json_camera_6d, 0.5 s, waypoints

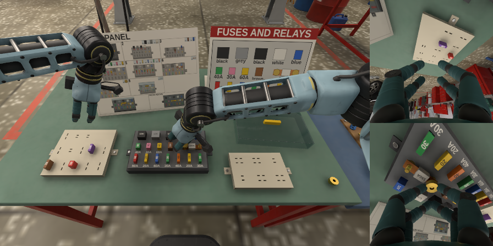R -12 55 560, -21 41 89, -75 52 -41, 16, tips 19 -15 130, 19 17 130, -19 5 127, -19 -5 127. L -313 -28 510, -47 67 57, 35 73 -58, 25, tips 19 20 131, 19 -21 131, -19 -21 131, -19 20 131. Base. Head 0 52. Camera 543, 0 -62 -78
{"right": {"position": [-0.012, 0.055, 0.560], "rotation": [0.633, 0.748, -0.200, -0.747, 0.521, -0.414], "gripper": 0.016, "thumb": [0.019, -0.015, 0.130], "index": [0.019, 0.017, 0.130], "middle": [-0.019, 0.005, 0.127], "ring": [-0.019, -0.005, 0.127]}, "left": {"position": [-0.313, -0.028, 0.510], "rotation": [0.813, 0.075, 0.577, 0.347, 0.734, -0.584], "gripper": 0.025, "thumb": [0.019, 0.020, 0.131], "index": [0.019, -0.021, 0.131], "middle": [-0.019, -0.021, 0.131], "ring": [-0.019, 0.020, 0.131]}, "base": [0.000, 0.000, 0.000], "head": [-0.001, 0.899]}

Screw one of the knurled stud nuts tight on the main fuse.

{"right": {"position": [-0.008, 0.053, 0.562], "rotation": [0.384, 0.876, -0.291, -0.915, 0.318, -0.250], "gripper": 0.002, "thumb": [0.019, 0.007, 0.118], "index": [0.018, -0.017, 0.109], "middle": [-0.019, -0.019, 0.110], "ring": [-0.019, 0.020, 0.109]}, "left": {"position": [-0.312, -0.028, 0.510], "rotation": [0.813, 0.075, 0.578, 0.347, 0.735, -0.583], "gripper": 0.024, "thumb": [0.019, 0.020, 0.130], "index": [0.019, -0.020, 0.131], "middle": [-0.019, -0.021, 0.131], "ring": [-0.019, 0.020, 0.131]}, "base": [0.000, 0.000, -0.001], "head": [-0.001, 0.899]}
